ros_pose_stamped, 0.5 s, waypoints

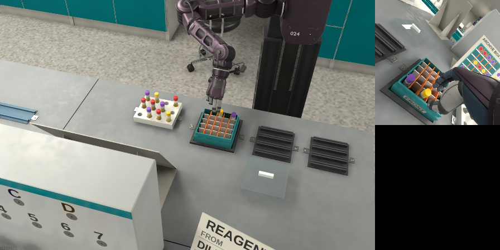R 437 -316 86, 1 -1 -100, 98 -19 1, 27, tips 12 19 104, 20 59 105, 5 60 105, -8 33 55, -18 34 49. Base. Camera 1581 -300 1158, -69 -8 -72, -11 99 -1
pose: {position: {x: 0.4370, y: -0.3158, z: 0.0859}, orientation: {x: 0.771, y: 0.637, z: 0.000, w: 0.009}}
gripper: {position: 0.0272}
thumb: {thumb_x: 0.0122, thumb_y: 0.0194, thumb_z: 0.1041}
index: {index_x: 0.0199, index_y: 0.0589, index_z: 0.1055}
middle: {middle_x: 0.0052, middle_y: 0.0595, middle_z: 0.1053}
ring: {ring_x: -0.0081, ring_y: 0.0335, ring_z: 0.0546}
little: {little_x: -0.0183, little_y: 0.0336, little_z: 0.0491}
base: {forward: 0.0000, left: 0.0000, turn_left: 0.000}

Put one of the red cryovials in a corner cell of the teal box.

pose: {position: {x: 0.3887, y: -0.4675, z: 0.0924}, orientation: {x: 0.825, y: 0.566, z: 0.001, w: 0.000}}
gripper: {position: 0.0273}
thumb: {thumb_x: 0.0123, thumb_y: 0.0185, thumb_z: 0.1041}
index: {index_x: 0.0199, index_y: 0.0588, index_z: 0.1055}
middle: {middle_x: 0.0051, middle_y: 0.0602, middle_z: 0.1051}
ring: {ring_x: -0.0082, ring_y: 0.0335, ring_z: 0.0549}
little: {little_x: -0.0173, little_y: 0.0325, little_z: 0.0501}
base: {forward: 0.0001, left: -0.0001, turn_left: 0.000}
